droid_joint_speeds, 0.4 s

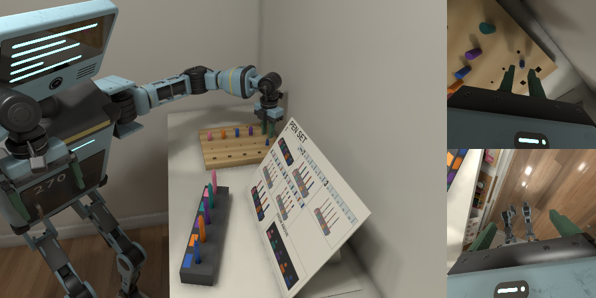R joints 150 35 -80 121 -56 99 -88, 347 -115 1065, 0 0 -100, 0 -100 0, 110. L joints 121 86 -84 78 -91 95 -111, 428 653 885, 0 0 -100, 97 -22 0, 28. Torso joints 334. Base. Camera 952 -259 1489, -54 65 -54, 79 62 -4

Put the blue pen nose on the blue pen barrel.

[0.00, 0.00, 0.00, 0.00, 0.00, 0.00, 0.00, 0.00, -0.05, 0.00, -0.02, -0.01, 0.01, -0.07, -0.01, 0.75, 0.000, 0.000, 0.000, 0.000]
